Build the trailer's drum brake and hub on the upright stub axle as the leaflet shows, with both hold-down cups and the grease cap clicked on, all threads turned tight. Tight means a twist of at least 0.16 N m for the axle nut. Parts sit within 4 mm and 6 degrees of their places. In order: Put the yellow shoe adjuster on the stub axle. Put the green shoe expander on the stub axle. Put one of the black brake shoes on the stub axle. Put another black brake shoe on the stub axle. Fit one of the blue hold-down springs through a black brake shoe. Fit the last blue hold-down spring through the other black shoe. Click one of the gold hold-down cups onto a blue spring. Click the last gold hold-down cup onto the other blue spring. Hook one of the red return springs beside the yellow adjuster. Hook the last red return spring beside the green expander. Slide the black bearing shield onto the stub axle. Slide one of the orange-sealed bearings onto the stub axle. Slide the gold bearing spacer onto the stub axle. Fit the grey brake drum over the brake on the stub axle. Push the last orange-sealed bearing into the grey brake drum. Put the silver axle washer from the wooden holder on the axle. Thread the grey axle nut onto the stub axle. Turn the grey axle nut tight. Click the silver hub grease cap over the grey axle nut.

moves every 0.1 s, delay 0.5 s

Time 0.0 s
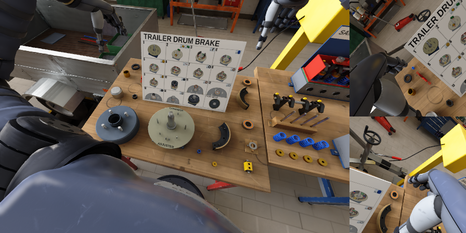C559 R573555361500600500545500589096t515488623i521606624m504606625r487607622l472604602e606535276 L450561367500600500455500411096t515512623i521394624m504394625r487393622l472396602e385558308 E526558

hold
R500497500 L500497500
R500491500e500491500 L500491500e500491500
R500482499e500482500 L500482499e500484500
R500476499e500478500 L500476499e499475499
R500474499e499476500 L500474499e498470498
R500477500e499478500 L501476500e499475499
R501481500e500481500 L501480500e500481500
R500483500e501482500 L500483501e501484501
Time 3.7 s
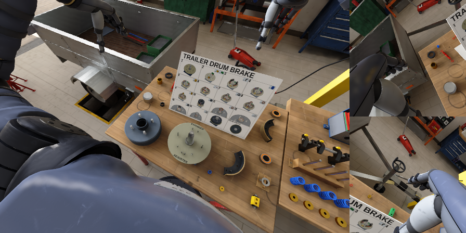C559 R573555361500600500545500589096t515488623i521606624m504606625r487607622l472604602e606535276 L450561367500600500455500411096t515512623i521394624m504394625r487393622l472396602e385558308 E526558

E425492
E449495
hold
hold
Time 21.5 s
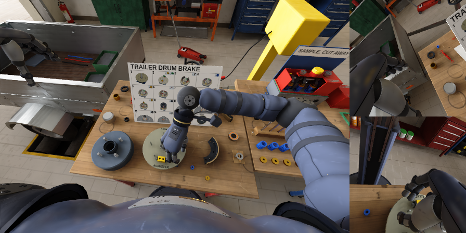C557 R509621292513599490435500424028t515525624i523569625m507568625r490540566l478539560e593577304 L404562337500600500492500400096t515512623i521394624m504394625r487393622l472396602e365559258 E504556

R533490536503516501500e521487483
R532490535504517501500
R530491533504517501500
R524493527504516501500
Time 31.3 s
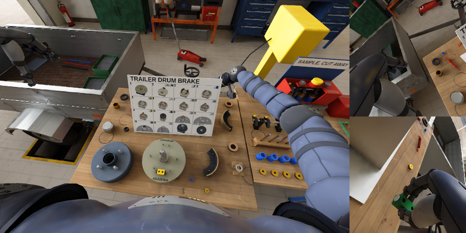C557 R551643387503596526401500510015t516532624i524562625m507562625r490540560l480539554e596581301 L404562337500600500492500400096t515512623i521394624m504394625r487393622l472396602e366559257 E504556

R500459500e504480504
R500459500e504478503
R500459499r500502499l500501499
R500459500
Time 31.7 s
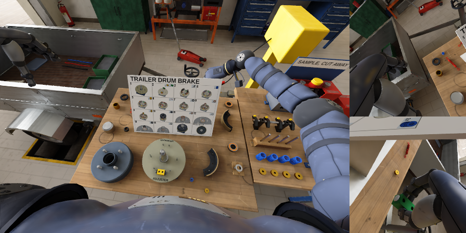C557 R551625387503596526401500510015t516532624i524562625m507562625r491541558l479539553e601574302 L404562337500600500492500400096t515512623i521394624m504394625r487393622l472396602e366559257 E504556

R500459500
R500460500
R500465499
R500473499
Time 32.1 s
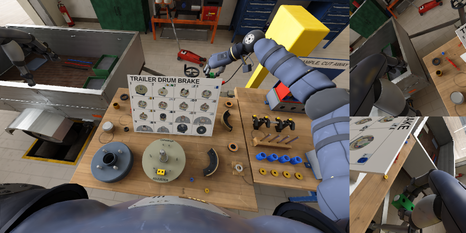C557 R551607387503596526401500510015t516532624i524562625m507562625r490541556l479540552e603565303 L404562337500600500492500400096t515512623i521394624m504394625r487393622l472396602e366559257 E504556

R500483500
hold
hold
hold
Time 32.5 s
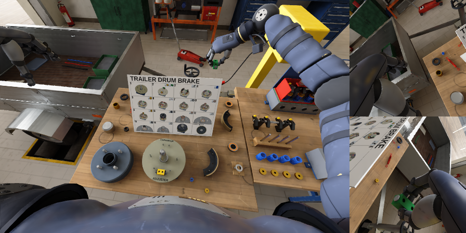C557 R551589387503596526401500510015t516532624i524562625m507562625r490543556l478541551e603557304 L404562337500600500492500400096t515512623i521394624m504394625r487393622l472396602e366558257 E504556

hold
R500494499e500494501
R499490498500501500500e501490501
R496490494500506500500e507493496
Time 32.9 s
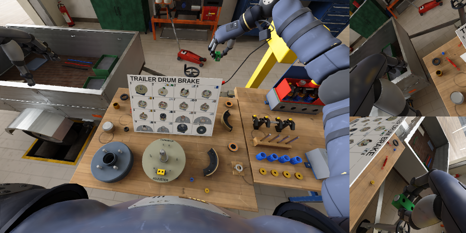C557 R551581387502596526401500510015t516532624i524562625m507562625r490543556l478541551e602553305 L404562337500600500492500400096t515512623i521394624m504394625r487393622l472396602e366558257 E504556

R491494487500512500500
R484500475500516500500
R476505464500518500500
R472509459500518500500
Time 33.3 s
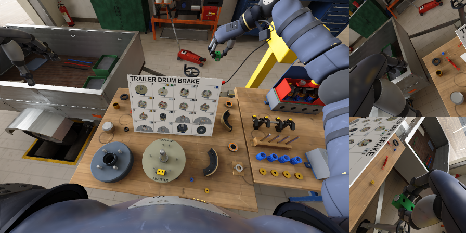C557 R551580387502597526401500510015t516532624i524562625m507562625r490543556l478541551e602552305 L404562337500600500492500400096t515512623i521394624m504394625r487393622l472396602e366559257 E504556

R471512459500517501500
R471515459500516501500
R471517460499516501500
R471519462499517501500i498490496l500501500
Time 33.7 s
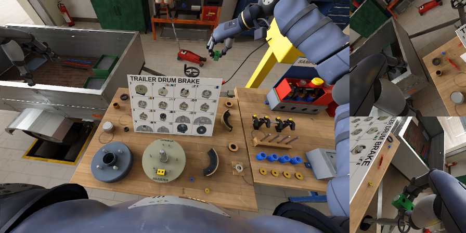C557 R547578381507597525403500526015t516532624i524562625m507562625r490543556l478541551e608551301 L404562337500600500492500400096t515512623i521394624m504394625r487393622l472396602e366559257 E504556

R472521463499518500500
R472524464499519500500
R472526465500519500500e474509518
R473528467500519500500e468510520
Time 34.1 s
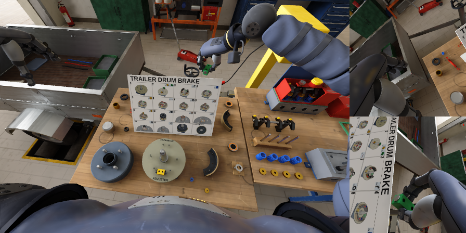C557 R535584364513596523413500550015t516532624i524562625m507562625r490543556l478541551e614551296 L404562337500600500492500400096t515512623i521394624m504394625r487393622l472396602e366558257 E504556

R474530469500520500500
R475532470499520500500
R476533470499520500500 L500500500
R476533470500519500500
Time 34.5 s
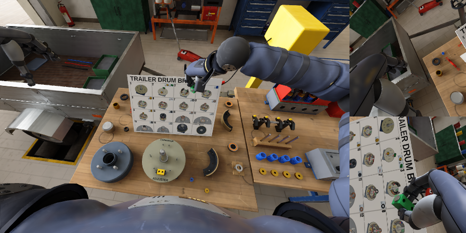C557 R523593347518597518430500571015t516532624i524562625m507561625r490543556l478542551e609554300 L404562337500600500492500400096t515512623i521394624m504394625r487393622l472396602e366558257 E504556

R476534471500518500500
R476534471500518500500
R477534471500519500500e451524500
R479534474500519500500e452512500
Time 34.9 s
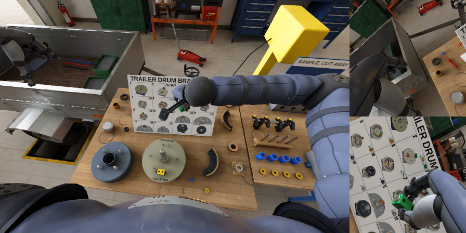C557 R511607333523597512453500588015t516532624i524562625m507561625r490543556l478542551e593561309 L404562337500600500492500400096t515512623i521394624m504394625r487393622l472396602e366559257 E504556

R482533478500518500500e459517495
R488526485500516500500e471517493
R494518492500512500500e482508496
R498509497500506500500e491501499
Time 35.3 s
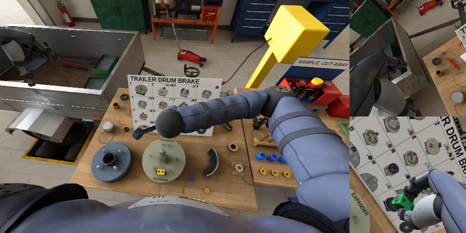C557 R501622320525597505480500598015t516532624i524562625m507561625r490543556l478542551e572575312 L404562337500600500492500400096t515512623i521394624m504394625r487393622l472396602e366559257 E504556

Re498500500
hold
hold
R499500500500500498500
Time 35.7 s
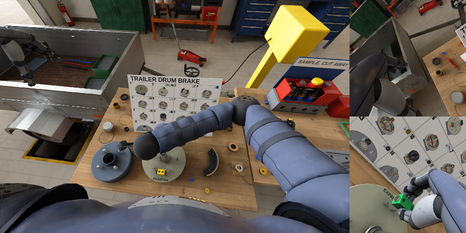C557 R493636310526597498507500600015t516532624i524562625m507561625r490543556l478542551e555582311 L404562337500600500492500400096t515512623i521394624m504394625r487393622l472396602e366559257 E504556

R499502501500499496500e493495501
R499504500e495498500
R499505500e499504498
R500506500e501508497
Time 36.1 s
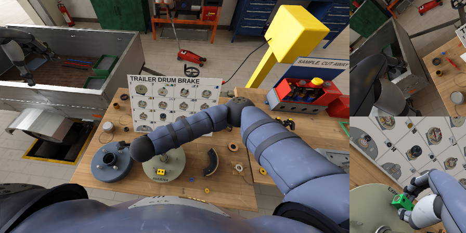C557 R492638309526597497513500599015t516532624i524562625m507561625r490543556l478542551e553582310 L404562337500600500492500400096t515512623i521394624m504394625r487393622l472396602e366559257 E504556

R501506500e502508497
R501507500e502509496
R500507500e502509496
hold
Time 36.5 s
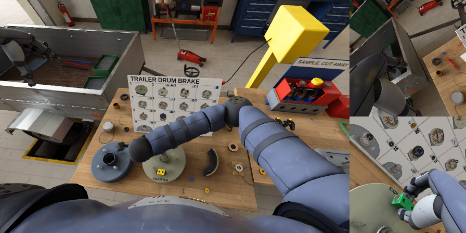C557 R492640309529596497512499599015t516532624i524562625m507561625r490543556l478542551e551582310 L404562337500600500492500400096t515512623i521394624m504394625r487393622l472396602e366559257 E504556

hold
hold
R500500500t501510497i499496499m499494498
Rt499500500i500499500m500499500
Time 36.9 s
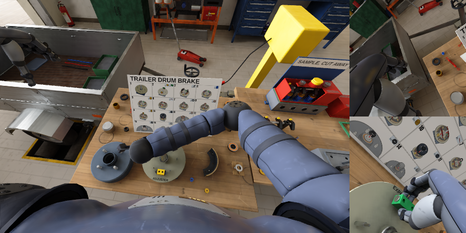C557 R492643309529596497512499599015t515532624i524562625m507561625r490543556l478542551e551585309 L404562337500600500492500400096t515512623i521394624m504394625r487393622l472396602e366559257 E504556

Rt500499500i500502500m500502500
R500499499t500498500i500503500m500503500
Rt500497500i500504500m500504500
Rt500497500i500504500m500503500
Rt500497500i500502500m500504500r500499502l500499501
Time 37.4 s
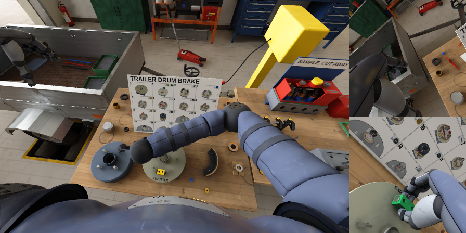C557 R492643310529596497512499599015t515531624i523562625m507561625r490543556l478542551e552587308 L404562337500600500492500400096t515512623i521394624m504394625r487393622l472396602e366559257 E504556

Ri500501500r500497503l501497503
Ri500501500r500499505l500499504
Rt500499500r500499504l501499503
Rr500501505l501499506
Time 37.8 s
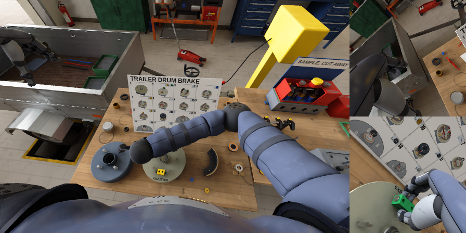C557 R492643309529596497512499599022t515528624i524565625m507565626r490543556l478542551e551587308 L404562337500600500492500400096t515512623i521394624m504394625r487393622l472396602e366559257 E504556

Rr500499505
R501497500m499500500r500499505
R501493500e499491504
R500484500e497479509
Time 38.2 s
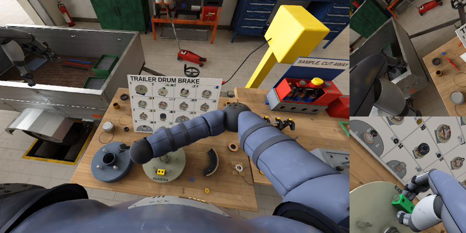C557 R492643309529596497512499599027t515526624i524567625m507568626r490541560l478540554e551587308 L404562337500600500492500400096t515512623i521394624m504394625r487393622l472396602e366559257 E504556

R500474500500498500500e497472511
R503464501499496500500t500492501i500508501m500507500e504466513
R508456503499493501500e513462513
R516454506499490502500t500493500e525462511
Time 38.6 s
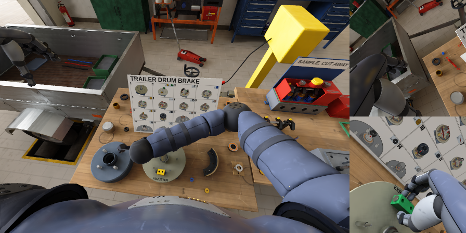C557 R492642309529596497512499599027t515526624i524568625m506568626r490540565l479539559e552586308 L404562337500600500492500400096t515512623i521394624m504394625r487393622l472396602e366559257 E504556

R525457509499488502500i500502500e536452509
R534465513499487502500e549442505
R541474515498487503500e561451495
R545483516498486503500
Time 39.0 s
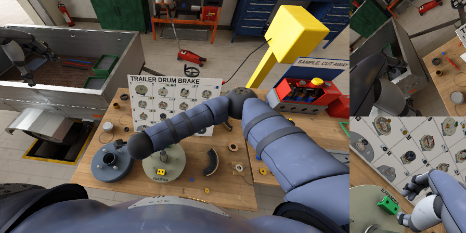C557 R493629310529596498507500600034t515522625i524571625m506571626r490540566l479539559e552575313 L404562337500600500492500400096t515512623i521394624m504394625r487393622l472396602e366559257 E504556

R547491517498485502500
R549497517498486502500e575499467
R550501517498486502500
R549505516498485502500
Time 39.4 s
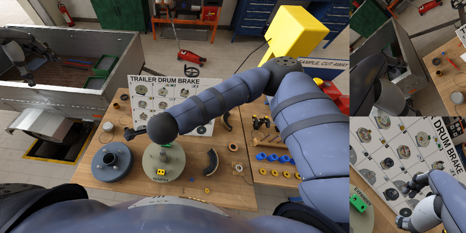C557 R505612315525597502488501599043t515518624i524575626m506575626r490540566l479539559e567554317 L404562337500600500492500400096t515512623i521394624m504394625r487393622l472396602e366559258 E504556

R549507515499485503500
R549508514499485503500
R549511514499483503500
R548515514498482503500
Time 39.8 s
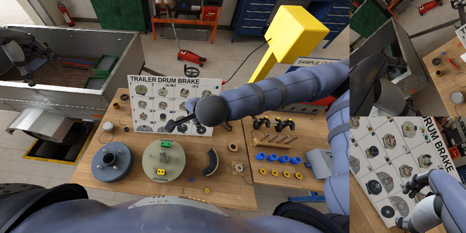C557 R525609322521598504467503594043t515518624i524575626m506575626r490540566l479539559e599547306 L404562337500600500492500400096t515512623i521394624m504394625r487393622l472396602e366560258 E504556

R545518514498481504500
R539521515499480504500
R531524516499480503500
R526526518498481503500
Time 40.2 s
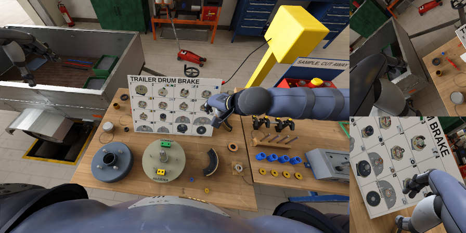C557 R547613328516599506446504584043t515518624i524575626m506575626r490540566l479539559e626548283 L404562337500600500492500400096t515512623i521394624m504394625r487393622l472396602e366560258 E504556

R520530521498480502500
R515535523497478502500
R510538523497476502500
R506539522497476502500
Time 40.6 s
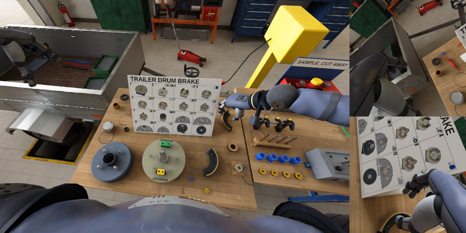C556 R565621335508599507424502565043t515518624i524575626m506575626r490540566l479539559e635550265 L404562337500600500492500400096t515512623i521394624m504394625r487393622l472396602e366560258 E504556

R502534516497479502500
R500524509498484501500
R500513504499491500500
R500505501
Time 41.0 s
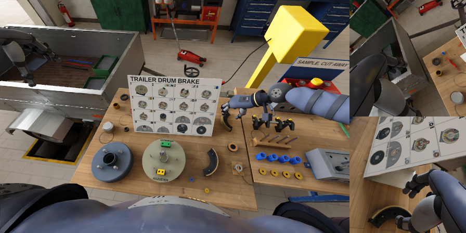C557 R573635344503600504408501539043t515518624i524575626m506575626r490540566l479539559e633555271 L404562337500600500492500400096t515512623i521394624m504394625r487393622l472396602e366560258 E504556

hold
hold
hold
hold
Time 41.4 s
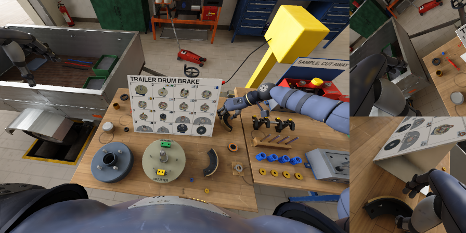C557 R574649349500600500401500511043t515518624i524575626m506575626r490540566l479539559e624567282 L404562337500600500492500400096t515512623i521394624m504394625r487393622l472396602e366560257 E504556

hold
R501499500
hold
hold
R500501500
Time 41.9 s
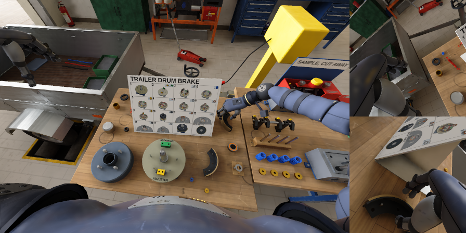C557 R574649350500600500401500511043t515518624i524575626m506575626r490540566l479539559e623568284 L404562337500600500492500400096t515512623i521394624m504394625r487393622l472396602e366560258 E504556

R500506500
R499510500
R499513500
R500514500t500505500i500495500m500495500
R500512500t500506500i500494500
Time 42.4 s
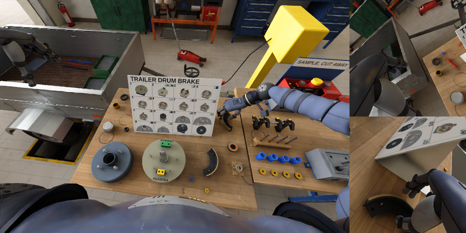C557 R574649350500600500401500511043t515518624i524575626m506575626r490540566l479539559e623568284 L404562337500600500492500400096t515512623i521394624m504394625r487393622l472396602e366560258 E504556

R500509500i500494500m500494500
Rt500504500i500494500m500494500
Rt500504500i500494500m500494500
Rt500504500i500496500m500499500
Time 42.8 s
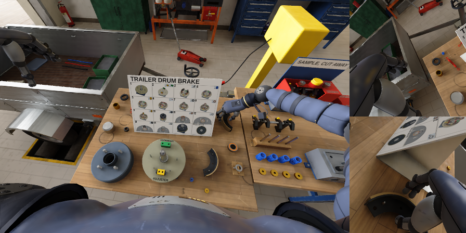C557 R574654350500600500401500511043t515518624i524575626m506575626r490540566l479539559e622570284 L404562337500600500492500400096t515512623i521394624m504394625r487393622l472396602e366560258 E504556

Rt500507499i500497499m500497499r500500499
Rt501515496i499494498m500494497r500500497l500501498
R500500500t502521494i499490497m500490496l501500497
Rr500500497
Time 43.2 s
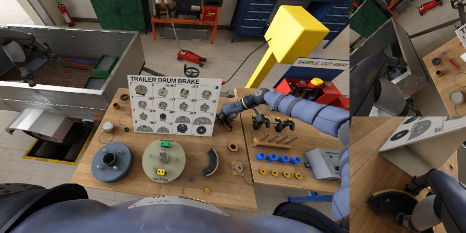C557 R574657350500600500401500511030t515523624i524568626m506568626r490540566l479539559e620572285 L404562337500600500492500400096t515512623i521394624m504394625r487393622l472396602e366560258 E504556

Rt502520494i498488497m500489496r500500497l501501497
Rr500500497l501500497
Rm499489496r500500497
R500499500r500500497l500500498
